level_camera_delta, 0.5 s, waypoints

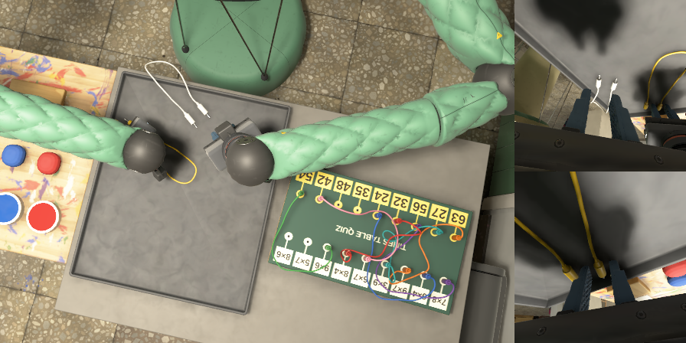R -323 1117 224, -44 84 30, -57 0 -82, 26. L -79 1023 216, -30 85 43, -82 0 -57, 26. Base. Camera 1137, 0 99 13, 100 0 0

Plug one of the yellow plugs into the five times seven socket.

R500498500500500500475 L500500500 B500500500
